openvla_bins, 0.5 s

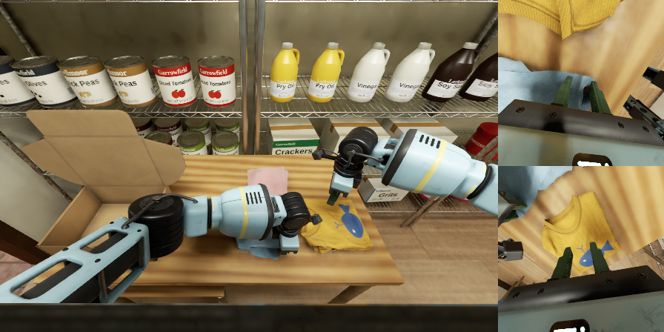R 265 97 611, 0 71 70, 43 -63 65, 33. L 111 259 628, 0 71 70, -1 70 -71, 33. Base. Head 0 44. Camera 1439, 0 -72 -69

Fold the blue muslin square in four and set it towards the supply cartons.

128 128 128 128 128 128 77 128 131 131 128 128 128 76 128 128 128 128 128
